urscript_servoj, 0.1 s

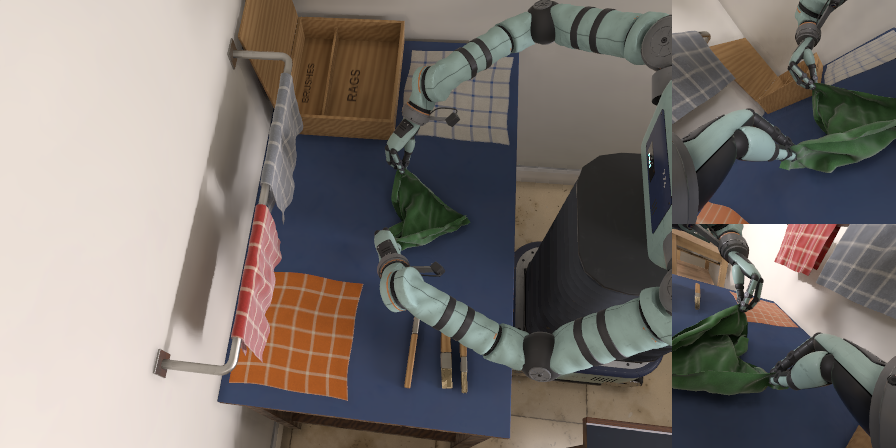R joints 51 46 -45 86 97 -49 12, 566 -106 81, -8 39 -92, 78 59 18, 0, tips 14 35 105, 19 42 106, 3 38 105. L joints 44 21 -13 78 91 -82 -9, 576 82 83, -3 -34 -94, -56 78 -26, 0, tips 12 -37 105, 18 -43 106, 2 -39 106. Torso joints 236. Base. Camera 519 560 1364, 13 -37 -92, -99 -12 -9
servoj([0.8913, 0.8059, -0.7911, 1.5015, 1.6860, -0.8567, 0.2012]) # right
rq_move(255) # right
set_thumb([0.014, 0.035, 0.105]) # right
set_index([0.019, 0.042, 0.106]) # right
set_middle([0.003, 0.038, 0.105]) # right
servoj([0.7667, 0.3739, -0.2274, 1.3588, 1.5869, -1.4242, -0.1532]) # left
rq_move(255) # left
set_thumb([0.012, -0.037, 0.105]) # left
set_index([0.018, -0.043, 0.106]) # left
set_middle([0.002, -0.039, 0.106]) # left
set_torso([0.236])
set_base([0.000, 0.000, 0.0000])

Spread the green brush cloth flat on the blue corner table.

servoj([0.8952, 0.8312, -0.7868, 1.5179, 1.6826, -0.8576, 0.2666]) # right
set_thumb([0.015, 0.055, 0.097]) # right
set_index([0.016, 0.029, 0.099]) # right
set_middle([0.004, 0.033, 0.102]) # right
servoj([0.7448, 0.4022, -0.2159, 1.4120, 1.5607, -1.4109, -0.0192]) # left
set_thumb([0.014, -0.057, 0.097]) # left
set_index([0.016, -0.027, 0.098]) # left
set_middle([0.004, -0.033, 0.102]) # left
set_base([0.000, 0.000, 0.0002])
